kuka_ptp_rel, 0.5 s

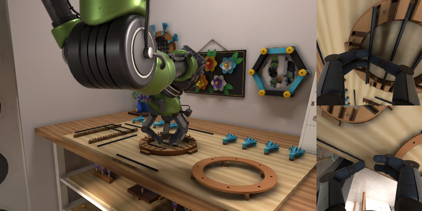R joints -20 -13 107 37 -103 80, 323 -68 820, 2 -3 -100, 59 -81 3, 17, tips 0 -18 129, 12 17 131, -12 17 131. L joints -21 15 68 9 -105 21, 511 51 768, 27 -1 -96, -96 0 -27, 2, tips 0 10 129, 12 -9 130, -12 -9 130. Torso joints 694. Base. Camera -181 -543 1048, 70 70 -17, 70 -71 -2

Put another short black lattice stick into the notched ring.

R: GRIP(17.1)
L: PTP_REL {A1 0.03, A2 0.60, A3 -2.34, A4 -0.07, A5 1.70, A6 -0.31}
L: GRIP(0.0)
